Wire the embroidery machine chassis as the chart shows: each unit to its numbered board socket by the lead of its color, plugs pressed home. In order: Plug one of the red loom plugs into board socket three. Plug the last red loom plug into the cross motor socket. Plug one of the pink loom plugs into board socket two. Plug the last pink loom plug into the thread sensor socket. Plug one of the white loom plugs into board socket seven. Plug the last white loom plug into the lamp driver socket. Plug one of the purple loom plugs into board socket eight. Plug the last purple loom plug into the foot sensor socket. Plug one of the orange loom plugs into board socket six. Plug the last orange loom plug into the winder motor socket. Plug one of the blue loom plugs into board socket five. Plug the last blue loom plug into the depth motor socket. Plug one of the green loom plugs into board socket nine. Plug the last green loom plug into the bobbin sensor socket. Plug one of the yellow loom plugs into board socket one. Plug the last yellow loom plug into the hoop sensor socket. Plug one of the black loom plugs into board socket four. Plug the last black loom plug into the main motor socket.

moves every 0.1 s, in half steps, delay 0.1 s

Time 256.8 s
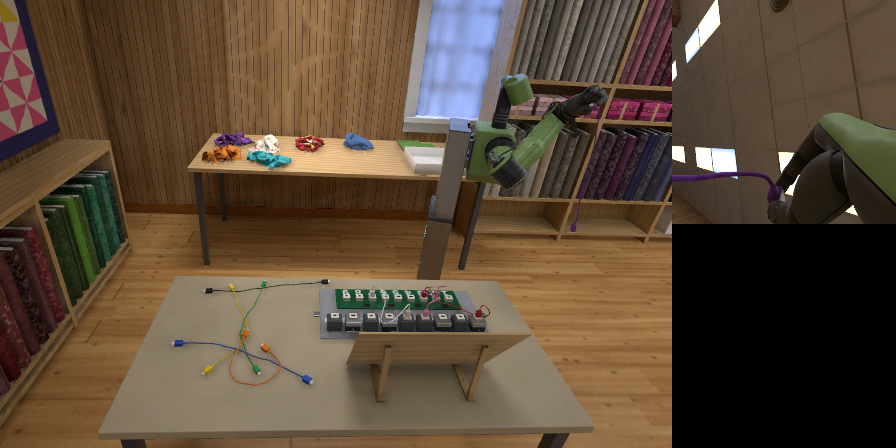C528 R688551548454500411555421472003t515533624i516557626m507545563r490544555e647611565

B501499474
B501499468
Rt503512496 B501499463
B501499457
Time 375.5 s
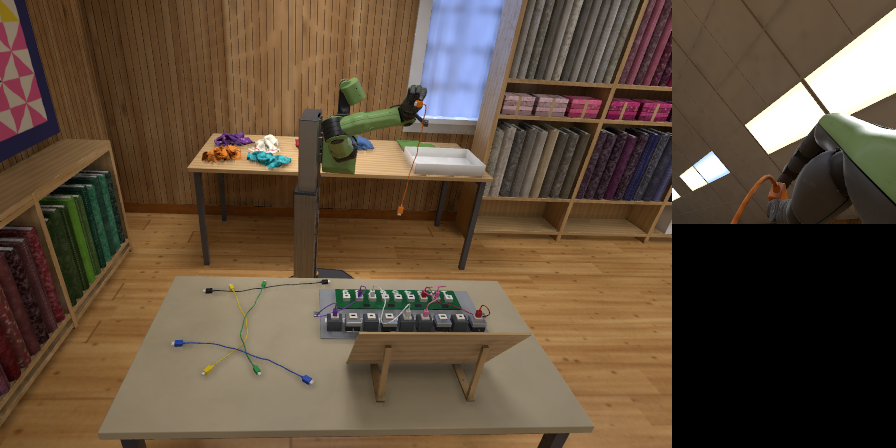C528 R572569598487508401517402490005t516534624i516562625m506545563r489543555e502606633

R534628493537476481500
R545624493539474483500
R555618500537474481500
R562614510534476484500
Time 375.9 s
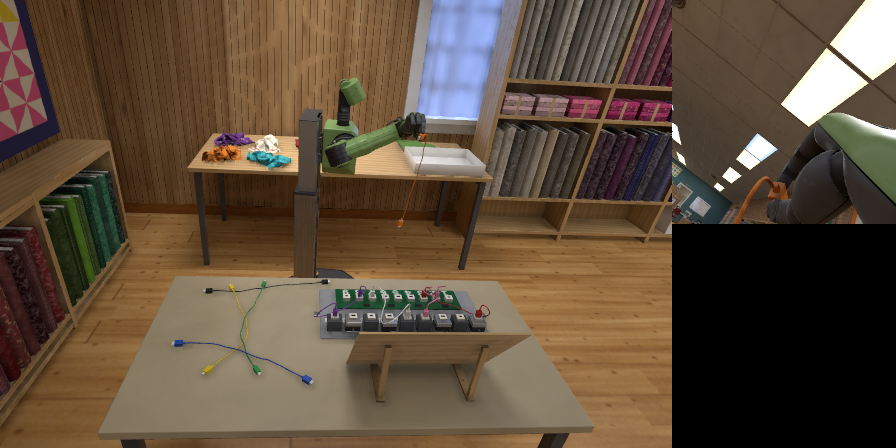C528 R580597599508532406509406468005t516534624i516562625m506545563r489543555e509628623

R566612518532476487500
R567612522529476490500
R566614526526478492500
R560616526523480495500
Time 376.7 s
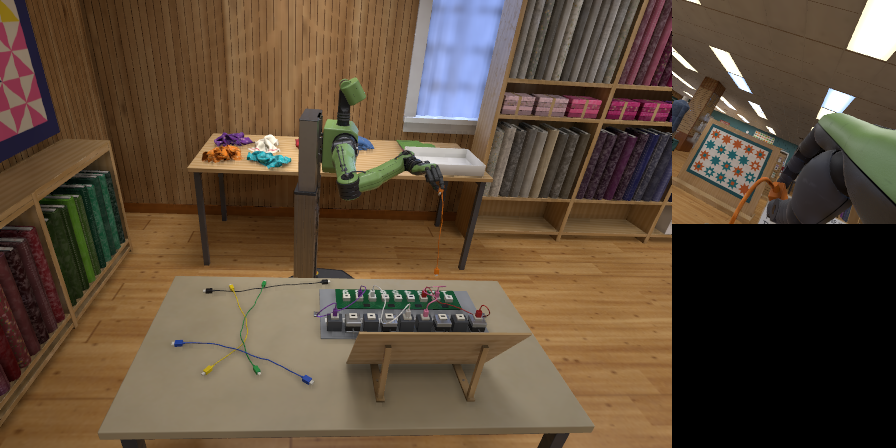C528 R607650608540562433513423438004t516534624i516562626m506545563r489543555e520656621

R501618460524512491500
R484598427525528480500
R470570404522540474500
R459544398516548471500
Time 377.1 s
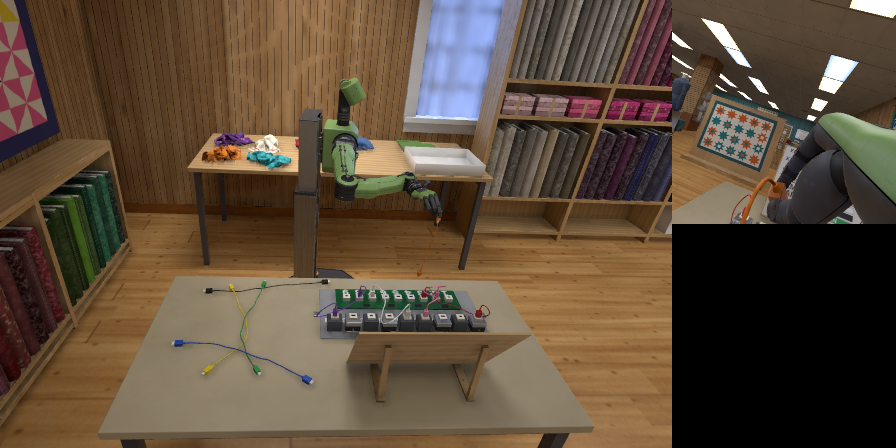C528 R607675599540569440502434425004t516534624i516562626m506545563r489543555e517659622

R451528398512550469500
R445518404509552469500t500511497i501488496
R438514410508552471500
R433514417507554472500
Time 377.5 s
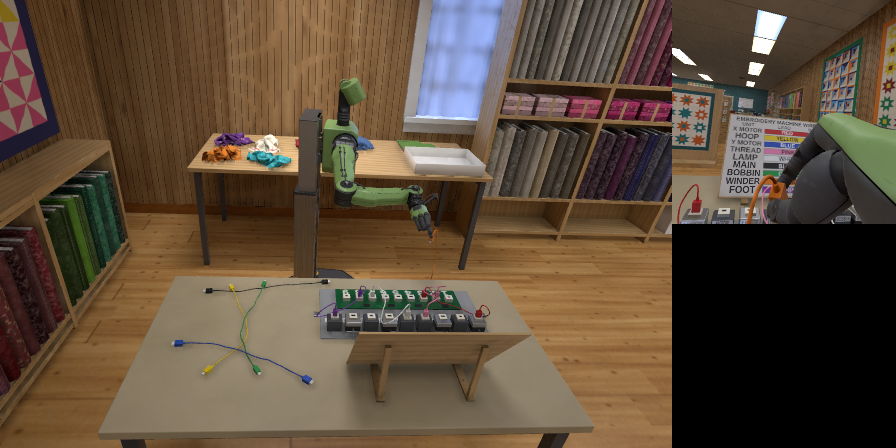C528 R597683577532567434460446426004t515534624i516562625m506545563r489543555e517665623

R427516426505554473500
R426522435505554473500
R421528442506556475500
R419538455506556478500
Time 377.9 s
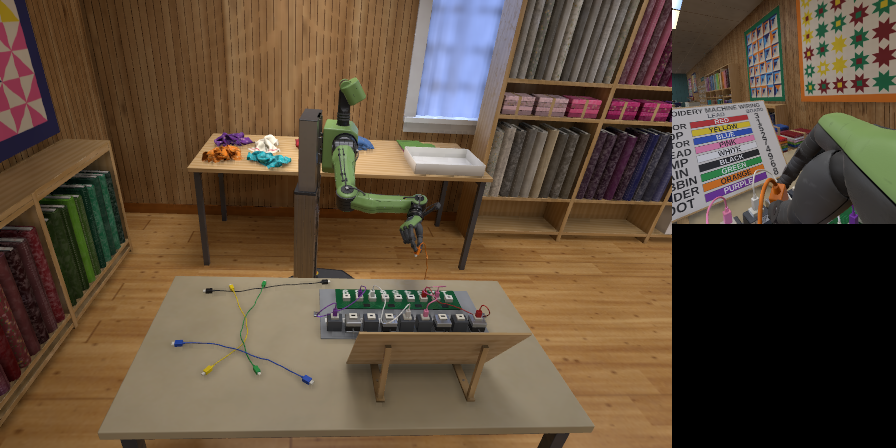C528 R581688560518566427424462447005t514533624i515561625m506545563r489543555e520671624

R419548466506556478500
R421560478505556479500
R430570487508552482500
R452576496509536486500
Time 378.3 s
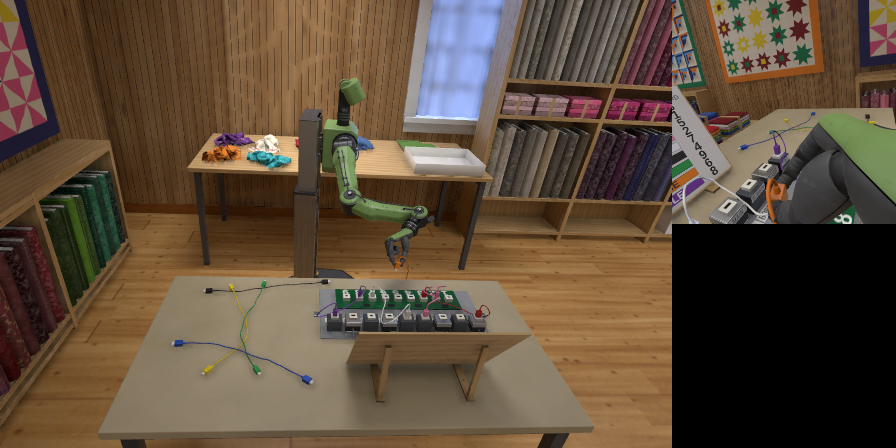C528 R563699552499568426404479482005t514533624i515561625m506545563r489543555e525676627

R477574502507520490500
R491546503506508495500
hold
hold
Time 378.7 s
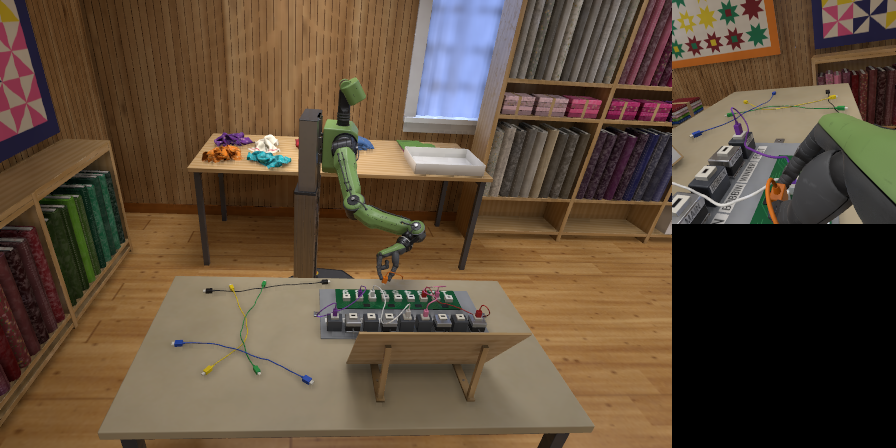C528 R557714551491572432401487499005t514533624i515561625m506545563r489543555e529682629

R500498503500500500500
hold
hold
hold
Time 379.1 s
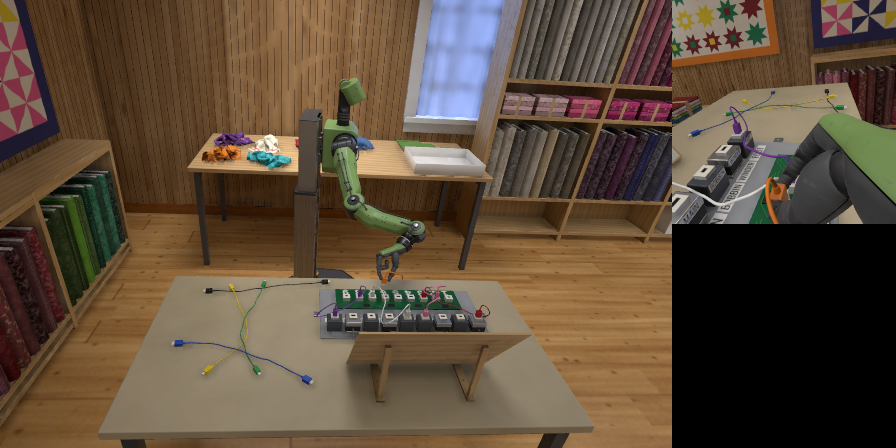C528 R556714551491573432401487500005t514533624i515561625m506545563r489543555e529682629

hold
hold
hold
hold
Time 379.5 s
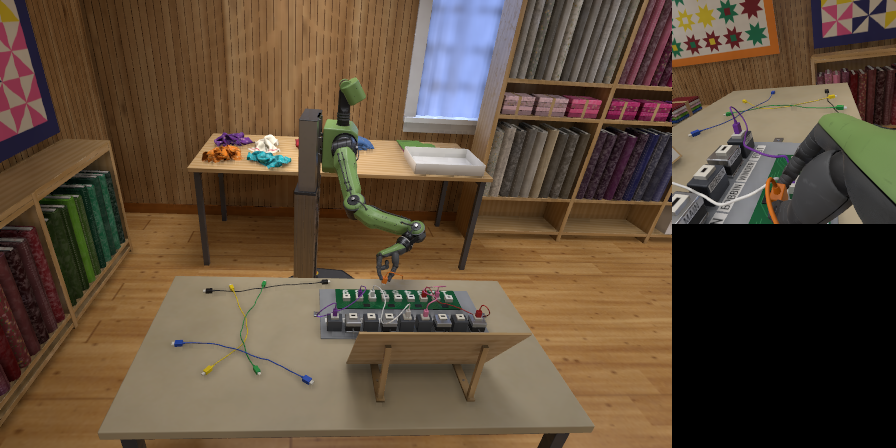C528 R556714551491573432401487500005t514533624i515561625m506545563r489543555e529682629

hold
hold
hold
hold
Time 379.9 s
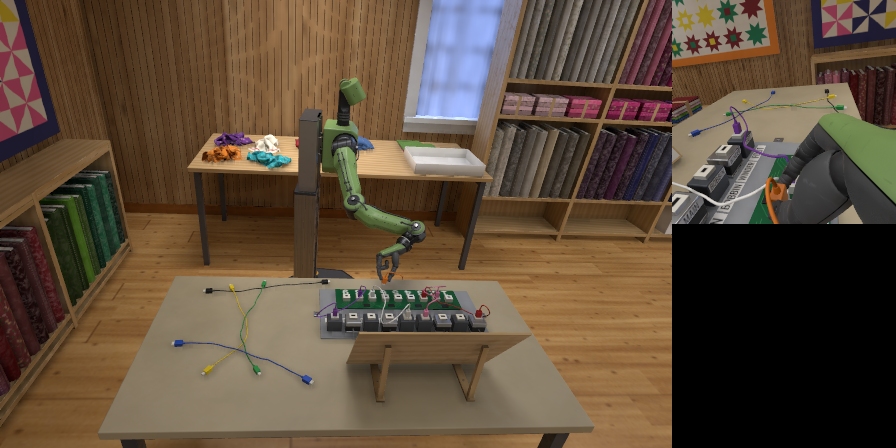C528 R556714551491573432401487500005t514533624i515561625m506545563r489543555e529682629

hold
hold
hold
hold
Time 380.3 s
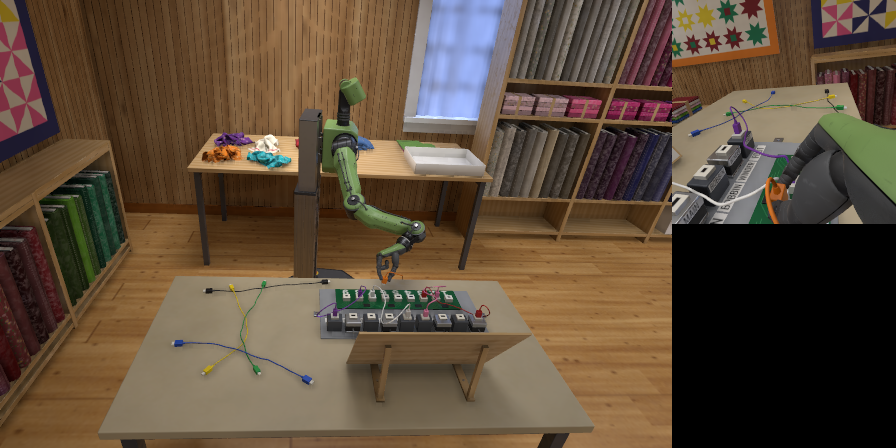C528 R556714551491573432401487500005t514533624i515561625m506545563r489543555e529682629

hold
R507510510500500497500
R512524519502502496500
R511536517502500496500
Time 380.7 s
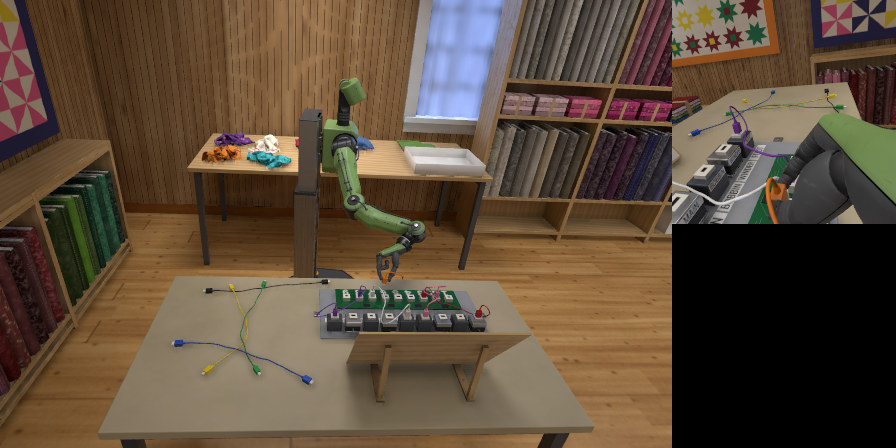C528 R557714552491573432401487500005t514533624i515561625m506545563r489543555e529682630

R505538506502498496500
R500532486500496494500
R499520470500494492500
R498508469502496493500
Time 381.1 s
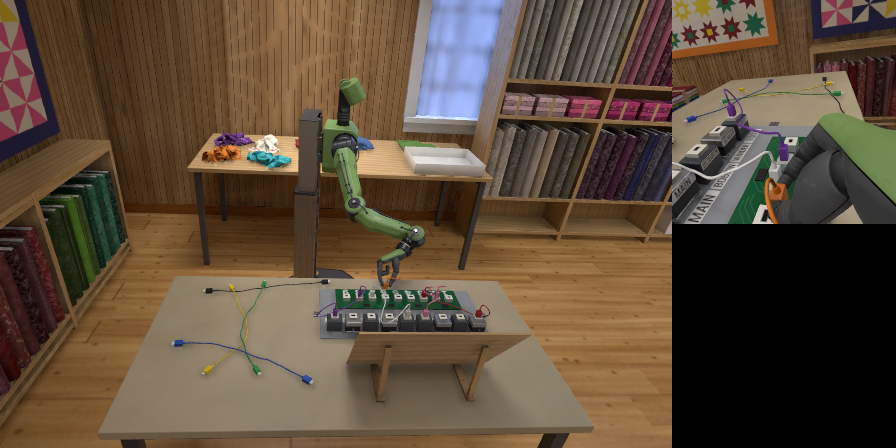C528 R559722553494573432400491499005t514533624i515561625m506545563r489543555e530685631

R496500479
R496496490
hold
hold
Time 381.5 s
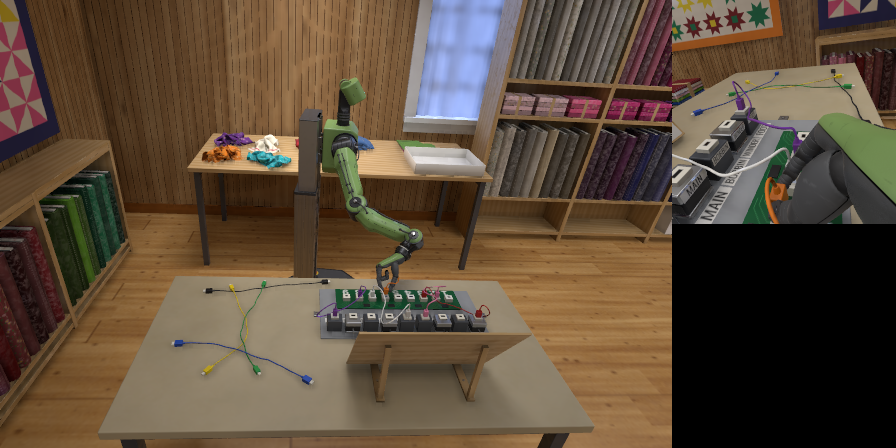C528 R558723548498574433400494497005t514533624i515561625m506545563r489543555e532684631

hold
hold
hold
hold
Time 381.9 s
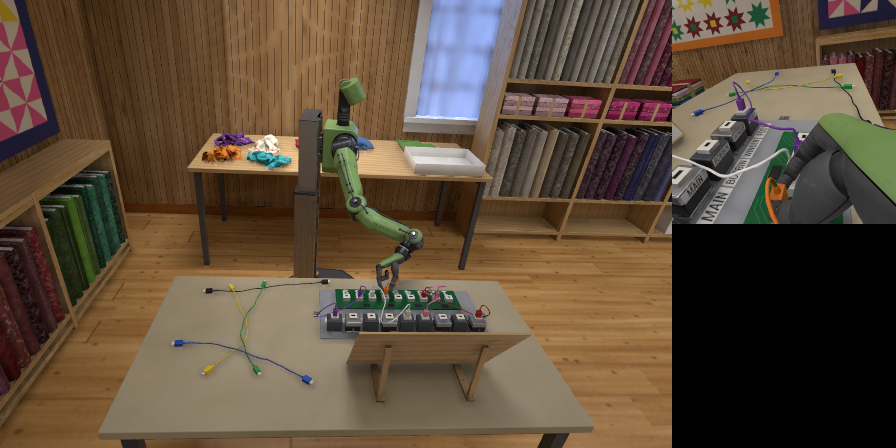C528 R558723548498574433400494497005t514533624i515561625m506545563r489543555e532684631

hold
hold
hold
hold
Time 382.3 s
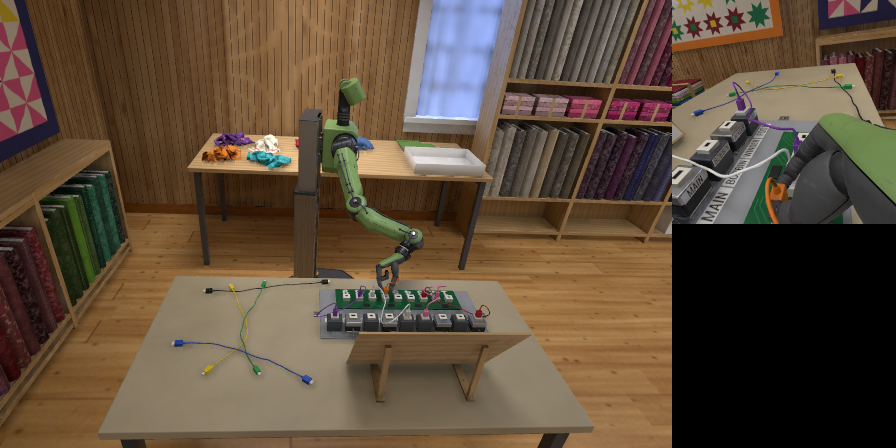C528 R558723548498574433400494497005t514533624i515561625m506545563r489543555e532684631

hold
hold
R500504500501498501500
R500508500t503516495i503484495
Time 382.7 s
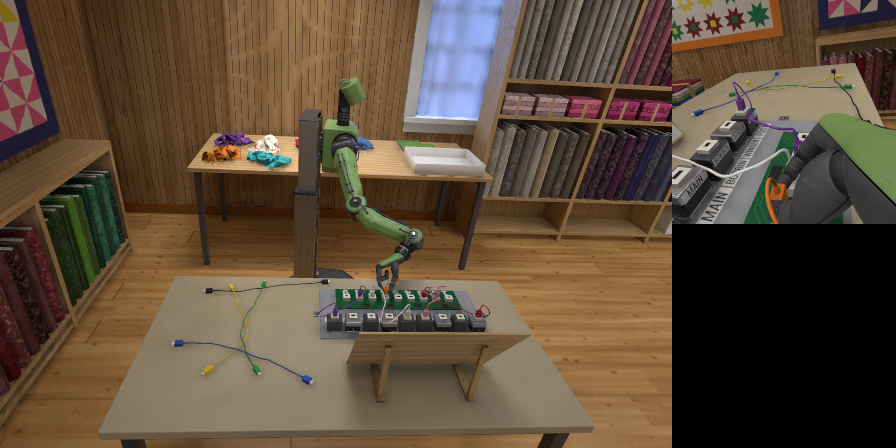C528 R558723548498574433400494497005t514533624i515561625m506545563r489543555e532684631

R500510503501498501500t503517494i503483494
R501510501
R503506503
R504506504500500500500
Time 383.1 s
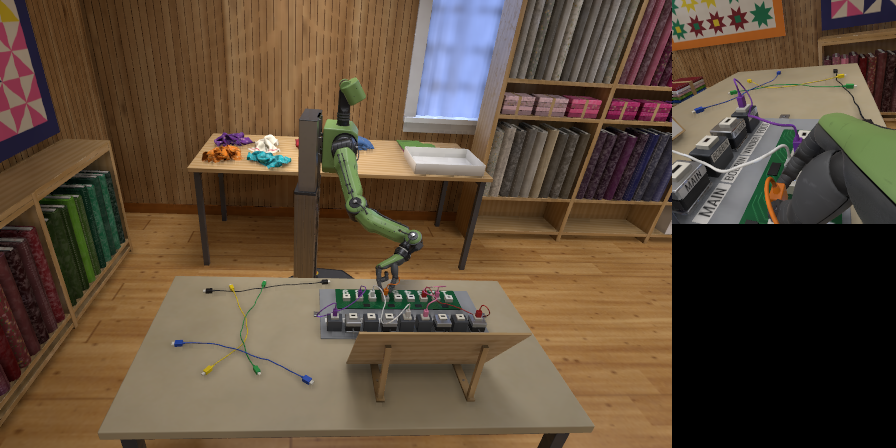C528 R558725548498575433400493495004t515534624i516561625m506545563r489543555e531685631

R507506504
R505506506
R505504506
R505504506
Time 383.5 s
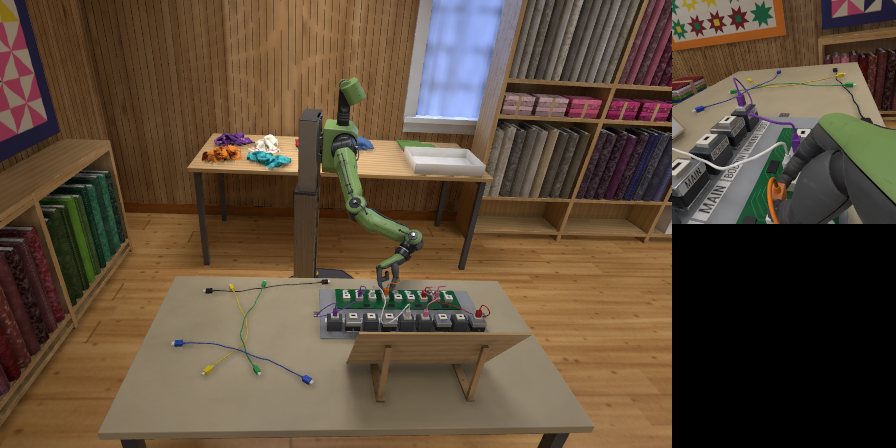C528 R559725549498574433400493495004t515534624i516561625m506545563r489543555e531685632

R503504503
R499504501
R499504499
R497506494501498501500
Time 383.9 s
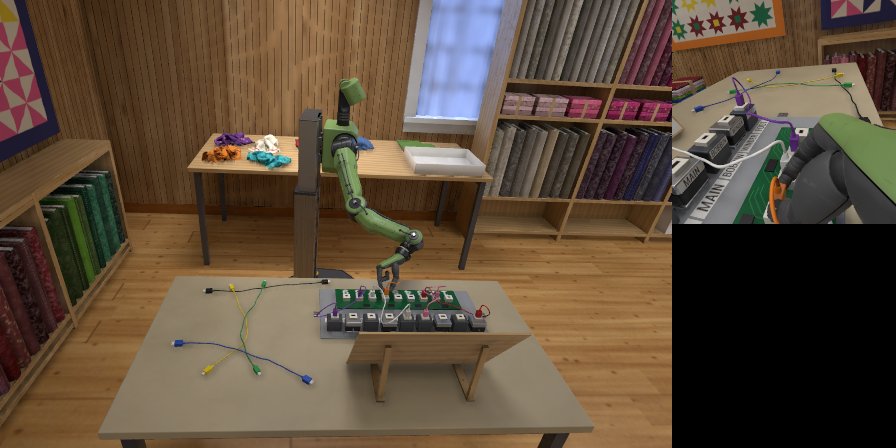C528 R559725550498574433400493495004t515534624i516561625m506545563r489543555e531685632

R497508494
R497510494501498501500
R499512496501498501500
R497512497501498501500
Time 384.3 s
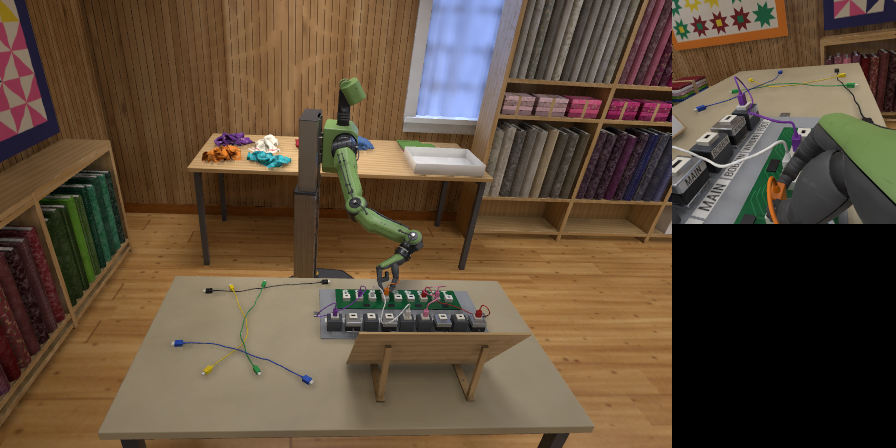C528 R559725549499575433400493494004t516534624i516561625m506545563r489543555e531685632

R497512497501498501500
hold
R499510499
hold
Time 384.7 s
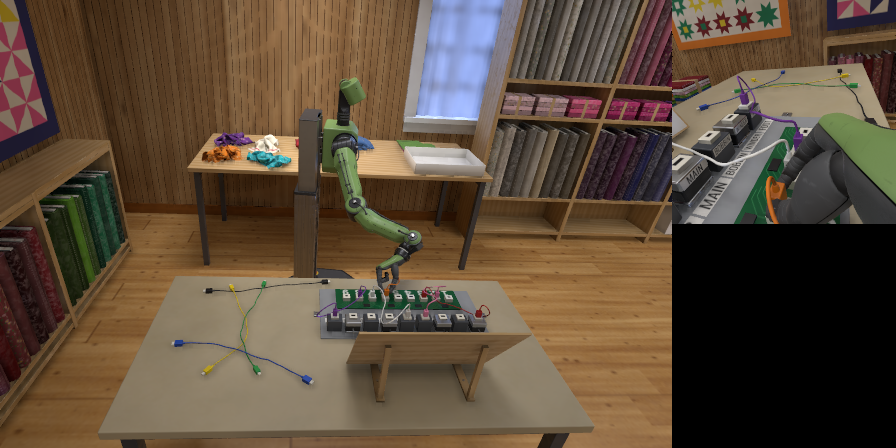C528 R559726549499575433401492492004t516533624i516561625m506545563r489543555e531686632

Rt501521492i503480492
R497514497501498501500t502531486i505471486r500500501
R496516496t503532485i506469485
R494518497501496501500t503532485
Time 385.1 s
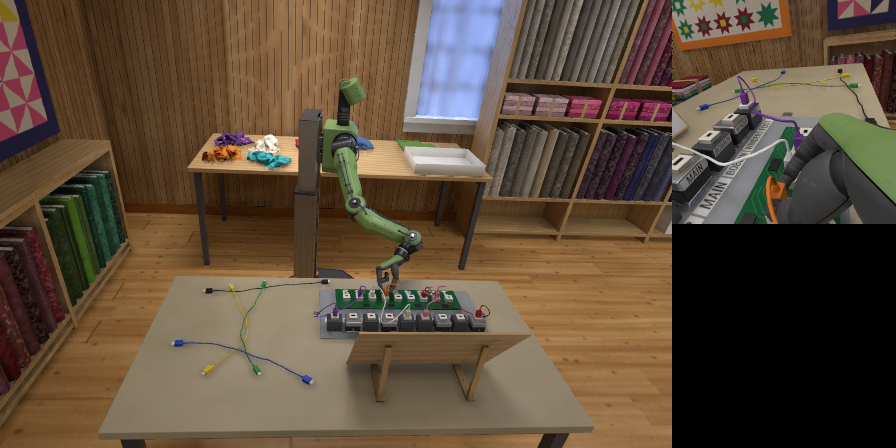C528 R559726549500575433401492492004t517534624i516560625m506545563r489543556e531686632

R494522497503496503500
R497524497503496503500
R497528497503496503500
R496530496503496503500
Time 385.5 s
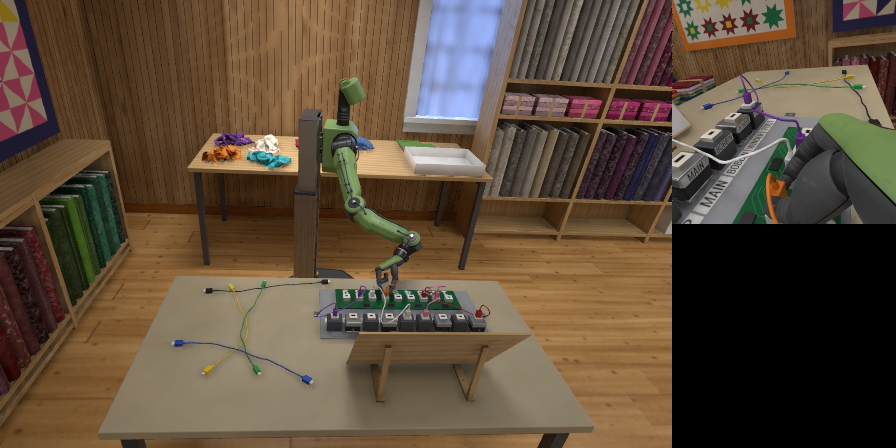C528 R559727549501575433401491489003t519535624i516561625m506545563r489543556e530686632

R497526497503496503500
hold
hold
R497514497501504499500t500531486r500500499
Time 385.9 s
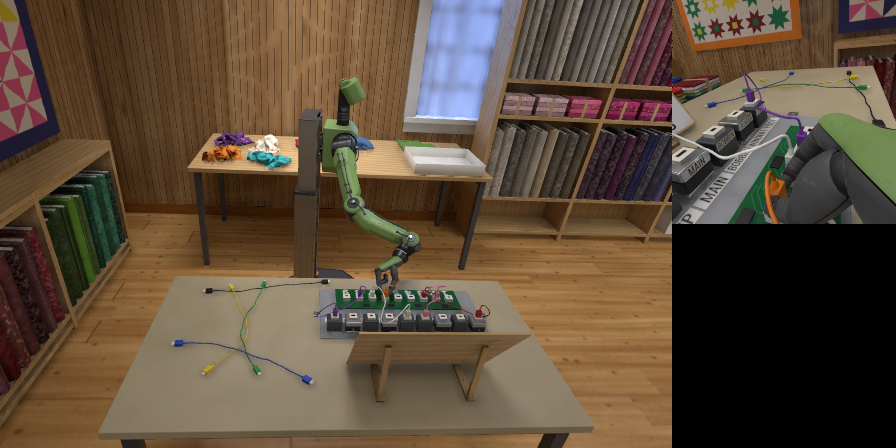C528 R559728549501574433401490487003t519535624i516561625m506545563r489543556e529687632

R497506497503508497500t498523491i504476490m500500502r501499502
R497504497503508497500t497506498i501493498m500500505r501497506
Rt496494500i499504500m500497509r500498506
Rt495492501i495506500m500498508r500499506
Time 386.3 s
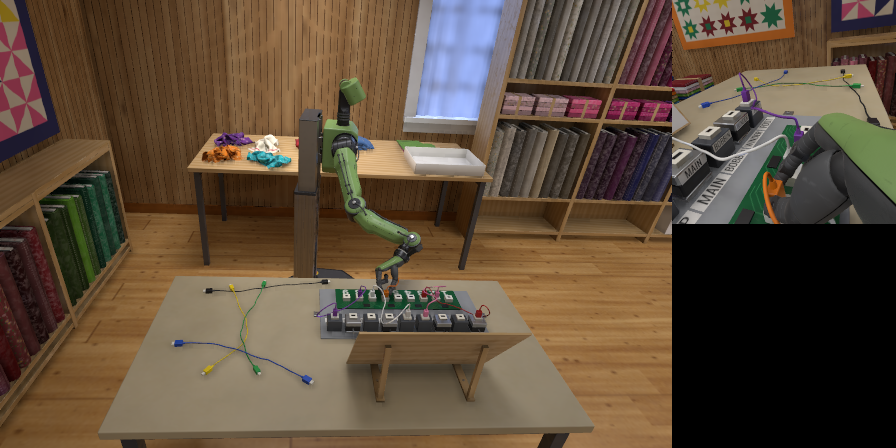C528 R559728549499575434401491491004t519534624i521562626m506545565r490542559e530686632

Rt496492501i498506500m500500506r500499505
Rt497494500i498503500m500501503
R498496504499500501500t498496500
R494486522498504507500
